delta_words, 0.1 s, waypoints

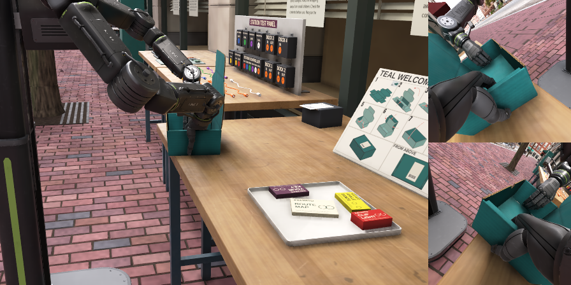R -73 422 1311, -12 99 -12, -29 8 95, 4, tips 13 29 104, 18 46 103, 4 45 103, -10 43 101, -23 46 91. L -97 411 1534, -12 99 -7, -15 5 99, 31, tips 13 -17 104, 17 -59 105, 4 -62 104, -11 -62 102, -23 -61 92. Base. Camera 1236, 0 29 96, 100 -1 0

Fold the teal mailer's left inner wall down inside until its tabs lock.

R left 1 down 5 near 2 tipleft 1 close 3t502523490i499491496m500498499r500499500l500500500 L left 1 down 6 away 2 tipnear 2 tipleft 1 close 17t500491498i500504499m500502500r500501500l500502500 B500500500
